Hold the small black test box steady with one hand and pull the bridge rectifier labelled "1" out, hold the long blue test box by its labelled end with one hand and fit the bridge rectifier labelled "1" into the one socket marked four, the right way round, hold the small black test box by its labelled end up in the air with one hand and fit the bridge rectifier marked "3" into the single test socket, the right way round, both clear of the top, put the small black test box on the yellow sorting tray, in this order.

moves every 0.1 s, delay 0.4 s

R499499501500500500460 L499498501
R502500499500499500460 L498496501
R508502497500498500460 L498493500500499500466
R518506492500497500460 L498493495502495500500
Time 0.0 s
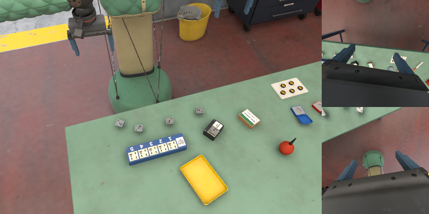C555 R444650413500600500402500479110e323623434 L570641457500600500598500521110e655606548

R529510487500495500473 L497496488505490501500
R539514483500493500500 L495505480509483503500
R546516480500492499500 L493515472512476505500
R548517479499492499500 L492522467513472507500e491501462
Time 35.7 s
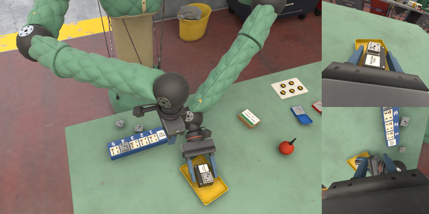C555 R508670340500600499467501594045e401631408 L540705317519533408402500480065e597622455

L494463525
L493462531
L493470528
L496480520
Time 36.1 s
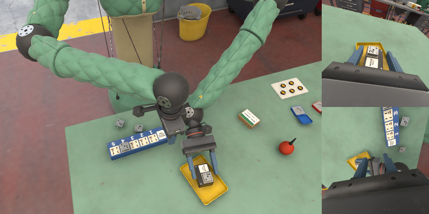C555 R508670340500600499467501594045e401631408 L540697320519533408402500480065e599616457

L497490510
L498495504
L499498501
hold
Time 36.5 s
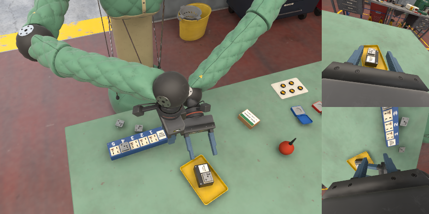C555 R508669341500600498467501594045e401631408 L537685331519533408402500480065e605607463

hold
hold
hold
hold
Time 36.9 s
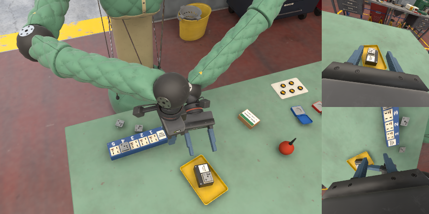C555 R508670340500600499467501594045e401631408 L537684332519533408402500480065e606606463

hold
hold
hold
hold
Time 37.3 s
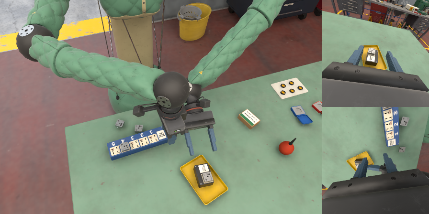C555 R508670340500600498467501594045e401631408 L537684332519533408402500480065e606606463

hold
hold
hold
hold
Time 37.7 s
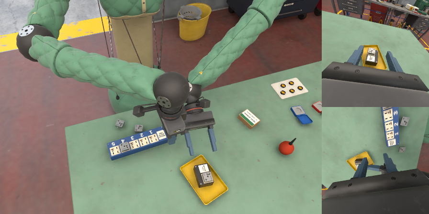C555 R508670340500600499467501594045e401631408 L537684332519533408402500480065e606606463

done
